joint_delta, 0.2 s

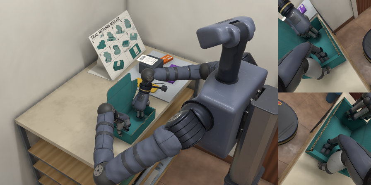R joints 45 30 -61 94 67 -80 -45, 471 -97 839, 3 -28 -96, -9 96 -28, 26, tips 15 23 124, 23 64 123, 6 66 123, -10 41 65, -22 40 59. L joints 40 39 -55 103 74 -70 -37, 455 101 869, -1 7 -100, -8 99 7, 15, tips 15 -32 124, 24 -62 125, 6 -62 125, -10 -40 63, -21 -39 57. Torso joints 741. Base. Camera -254 873 1980, 48 -61 -64, -78 -62 0

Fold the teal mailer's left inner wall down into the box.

R497498495492496501496504t500502500i501506502m500503501r500500500l500500500 L501504503499506497495485t501489497i499505499m499503499r500499499l500500499 B500500500
